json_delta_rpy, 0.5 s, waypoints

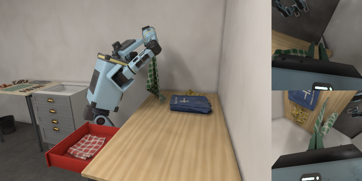R 442 -69 1328, 31 -1 -95, -95 7 -31, 2. L 361 224 1085, 1 0 -100, 56 83 0, 15. Base. Camera -365 -1518 1448, 37 88 -29, 92 -40 -5

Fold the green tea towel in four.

{"right": {"position": {"x": -8.2, "y": -15.4, "z": 34.0}, "rotation": {"roll": -0.4, "pitch": -2.2, "yaw": 4.2}, "grip": 0.00}, "left": {"position": {"x": 0.0, "y": 0.3, "z": -0.1}}, "base": {"forward": 0.0, "left": -0.1, "turn_left": 0.0}}
